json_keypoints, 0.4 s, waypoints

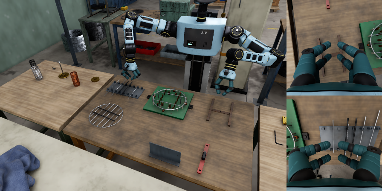R 462 -377 119, 13 -1 -99, -4 -100 1, 14, tips 19 -15 109, 19 15 109, -19 16 109, -19 -15 109. L 491 213 165, 51 -12 -85, -22 -98 0, 14, tips 19 15 131, 19 -15 131, -19 -15 131, -19 15 131. Base. Camera 1482 167 871, -72 -32 -61, -37 93 -6
{"right": {"points": [446.3, -375.7, 238.1, 462.4, -360.0, 119.0, 460.9, -394.2, 119.2], "thumb": [18.6, -15.0, 108.9], "index": [18.6, 15.4, 108.8], "middle": [-18.6, 16.1, 108.9], "ring": [-18.6, -15.4, 108.8]}, "left": {"points": [429.9, 227.1, 267.1, 487.7, 196.5, 165.1, 495.2, 230.0, 165.1], "thumb": [18.6, 15.2, 130.7], "index": [18.6, -15.3, 131.1], "middle": [-18.6, -15.2, 131.3], "ring": [-18.6, 15.2, 131.0]}, "base": [0.0, 0.0, 0.000]}

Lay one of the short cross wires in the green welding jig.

{"right": {"points": [457.0, -372.2, 130.6, 457.3, -355.2, 10.6, 455.9, -389.4, 10.6], "thumb": [18.6, -15.0, 108.5], "index": [18.6, 15.4, 109.1], "middle": [-18.6, 15.6, 109.1], "ring": [-18.6, -15.2, 108.3]}, "left": {"points": [429.8, 227.3, 267.1, 487.5, 196.4, 165.1, 495.1, 230.2, 165.0], "thumb": [18.6, 15.6, 130.7], "index": [18.6, -15.0, 131.0], "middle": [-18.6, -15.1, 131.4], "ring": [-18.6, 14.6, 130.9]}, "base": [0.0, 0.1, 0.000]}
